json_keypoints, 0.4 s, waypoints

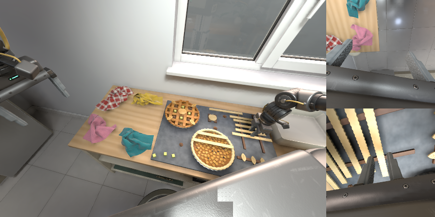R 325 -633 79, 0 1 -100, -88 48 1, 26. L 438 239 469, 1 0 -100, -70 71 0, 110. Base. Head -16 50. Camera 124 -22 732, 62 -18 -77, -28 -96 0
{"right": {"points": [325.2, -633.3, 198.8, 344.9, -643.7, 78.7, 304.8, -621.6, 78.9]}, "left": {"points": [436.9, 238.4, 589.0, 391.9, 284.8, 468.8, 483.5, 192.6, 469.2]}, "base": [0.0, 0.0, 0.000], "head": [-0.279, 0.873]}

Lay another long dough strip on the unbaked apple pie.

{"right": {"points": [321.0, -642.9, 194.2, 340.9, -653.6, 74.2, 300.8, -631.6, 74.3]}, "left": {"points": [436.8, 238.7, 589.0, 391.8, 285.1, 468.8, 483.4, 192.9, 469.1]}, "base": [0.1, 0.0, 0.000], "head": [-0.281, 0.871]}
